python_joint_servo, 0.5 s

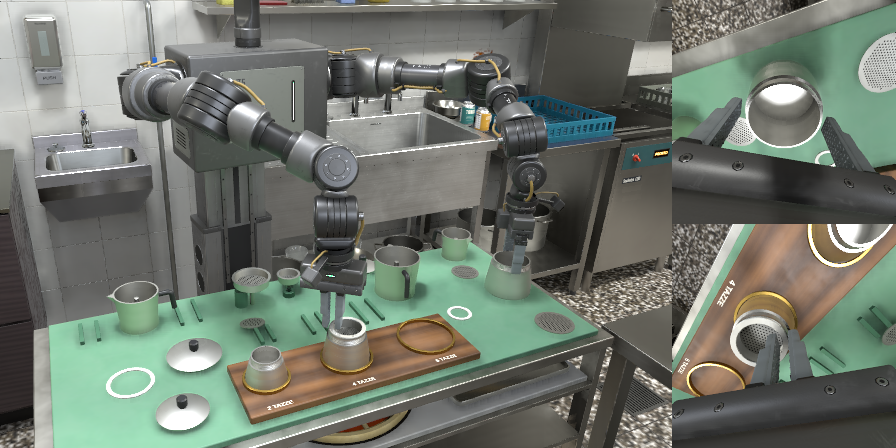R joints 100 0 -127 60 -61 27 18, 638 -104 110, 0 0 -100, -70 -71 0, 12. L joints 98 38 -118 73 -69 13 -1, 600 397 97, 0 0 -100, 81 -59 0, 95. Torso joints 840. Base. Camera 1428 -592 727, -77 48 -41, 52 86 3
right.servo_j([1.747, 0.001, -2.223, 1.046, -1.070, 0.468, 0.314])
right.gripper.move(0.012)
left.servo_j([1.707, 0.661, -2.063, 1.268, -1.206, 0.224, -0.012])
left.gripper.move(0.095)
torso.move(0.840)
base.move(0.000, 0.000, 0.000)

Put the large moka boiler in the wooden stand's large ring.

right.servo_j([1.773, 0.022, -2.196, 1.119, -1.082, 0.444, 0.337])
right.gripper.move(0.019)
left.servo_j([1.731, 0.662, -2.057, 1.280, -1.229, 0.231, -0.010])
left.gripper.move(0.070)
